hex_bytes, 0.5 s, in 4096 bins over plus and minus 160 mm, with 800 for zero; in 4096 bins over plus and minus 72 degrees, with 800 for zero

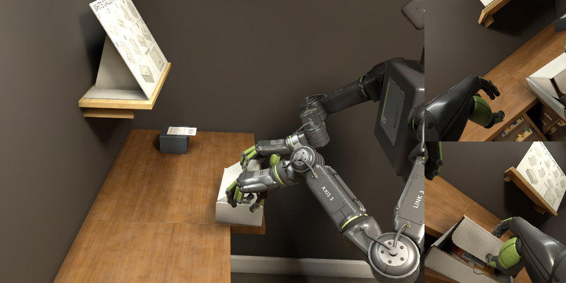R 150 668 1233, -41 91 6, -90 -42 12, 45, tips 15 19 124, 24 77 125, 6 82 125, -10 41 63, -21 40 57. L 101 644 1007, -22 97 14, 95 24 -20, 33, tips 15 -23 124, 24 -71 125, 7 -71 125, -10 -40 66, -21 -39 59. Base. Camera 1593, 1 42 91, 100 -3 0

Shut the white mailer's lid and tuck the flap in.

7FE8048227AB8007FDB9E80080E7FE7FF7E78048007F280A8018047EF800800800800800800800800800A68800800800800800800800800800800800800800800800800800800
